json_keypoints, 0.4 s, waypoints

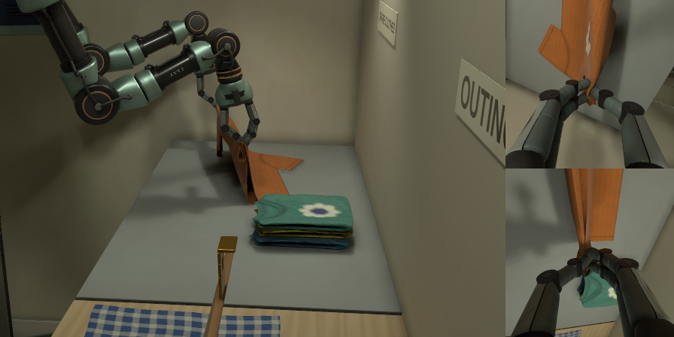R 535 -218 170, 23 -2 -97, 97 -11 23, 0, tips 0 -8 145, 12 4 146, -12 5 146. L 575 158 172, 23 -22 -95, -96 11 -26, 0, tips 0 10 146, 12 -6 147, -12 -6 147. Base. Camera 56 -1696 628, 30 89 -33, 95 -32 2
{"right": {"points": [507.6, -215.5, 287.3, 525.0, -216.9, 168.1, 544.3, -219.1, 172.6], "thumb": [0.0, -7.6, 145.2], "index": [11.5, 3.8, 146.2], "middle": [-11.5, 4.6, 146.2]}, "left": {"points": [547.2, 184.7, 285.5, 565.4, 159.5, 169.2, 584.6, 157.3, 174.4], "thumb": [0.0, 9.6, 145.6], "index": [11.5, -6.4, 147.2], "middle": [-11.5, -6.5, 147.2]}, "base": [0.0, 0.0, 0.000]}

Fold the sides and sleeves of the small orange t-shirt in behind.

{"right": {"points": [524.5, -218.7, 332.0, 552.8, -218.2, 215.0, 571.8, -218.3, 221.3], "thumb": [0.0, 17.2, 130.0], "index": [11.5, -15.3, 135.8], "middle": [-11.5, -14.7, 135.5]}, "left": {"points": [521.0, 194.9, 325.7, 553.4, 161.8, 214.5, 572.1, 161.7, 221.8], "thumb": [0.0, -16.9, 130.5], "index": [11.5, 14.4, 135.8], "middle": [-11.5, 15.0, 135.5]}, "base": [0.0, -0.1, 0.000]}
